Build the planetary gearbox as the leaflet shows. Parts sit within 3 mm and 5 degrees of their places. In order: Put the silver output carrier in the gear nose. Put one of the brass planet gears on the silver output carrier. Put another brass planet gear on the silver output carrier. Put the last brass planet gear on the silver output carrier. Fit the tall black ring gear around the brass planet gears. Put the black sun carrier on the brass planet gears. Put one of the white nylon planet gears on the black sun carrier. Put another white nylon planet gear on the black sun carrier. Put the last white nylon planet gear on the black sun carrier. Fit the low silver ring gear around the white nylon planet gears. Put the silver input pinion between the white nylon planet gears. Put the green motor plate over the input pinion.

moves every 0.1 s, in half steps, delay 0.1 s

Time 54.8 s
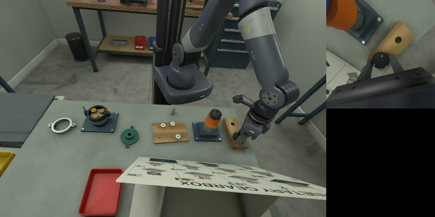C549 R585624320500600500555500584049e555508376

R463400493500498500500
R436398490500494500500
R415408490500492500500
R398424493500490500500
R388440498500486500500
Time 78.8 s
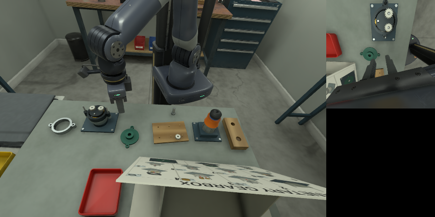C549 R478605332499600500476499597029e520502391

R623524472499532499500
R622530471499530499500
R618536469500528497500
R612546472500520497500
R599550474500512500500
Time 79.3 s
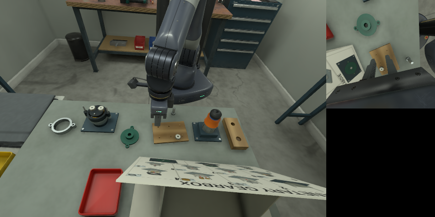C549 R507612326499600500501500600029e527501389

R574546481500508500500
R549538488
R524524495
R511512497
R503504500
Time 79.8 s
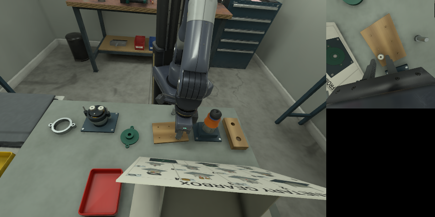C549 R525623322499600500508500600029e531504380

R500502500
R500500500
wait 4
R499500501
hold
hold
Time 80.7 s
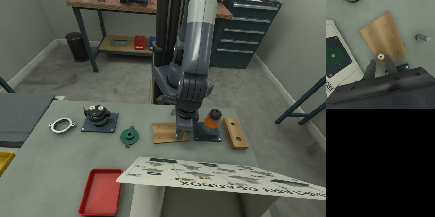C549 R525624322500600500508500600029e531504380

hold
R497512500
R497524500
R499528501
R499524501
R499518501
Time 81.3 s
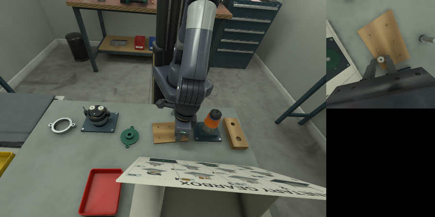C549 R525629322500600500508500600029e531506377

R499512501500500500483
R500506500
hold
hold
hold
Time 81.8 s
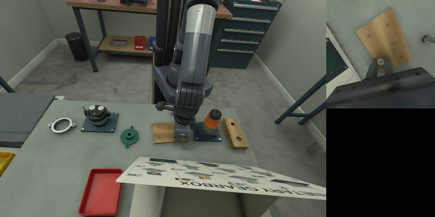C549 R525631321500600500508500600019e530507374

hold
R500484503
R497462503499498499500
R485430502499488499500
R465406506500476500500
R434406510500456500500
R404422515501436501500
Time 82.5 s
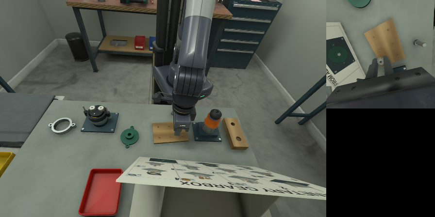C549 R520614322500600499494501600019e529501388

R386444518501420501500
R378460518501410501500
R372474518500404500500
R372484518499404501500
R369490518500410503500
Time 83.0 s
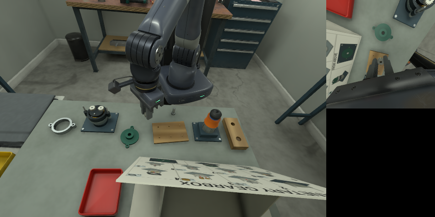C549 R488602326501600500424501565019e521502391

R369494518500420503500
R366500519500436503500
R375506518501456501500
R397512514501474501500
R427514512
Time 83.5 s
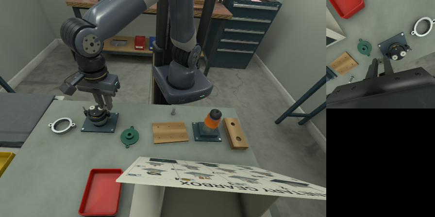C549 R456601330501600500401501514019e508506386

R459510506
R482508502
R494504500
hold
R500500500
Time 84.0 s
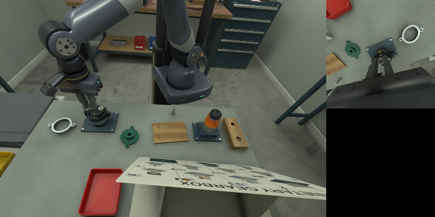C549 R445603332500600500400500510019e501509384

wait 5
R503500500
hold
hold
R501498501
hold
R501502501
R501516501
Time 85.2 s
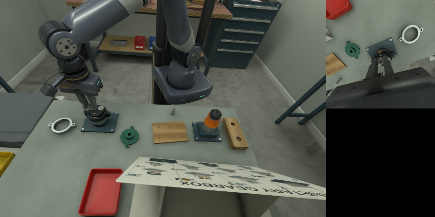C549 R445604332500600500400500510019e501509384

R503532500
R503536500
R501536501
R501528501
R501520501
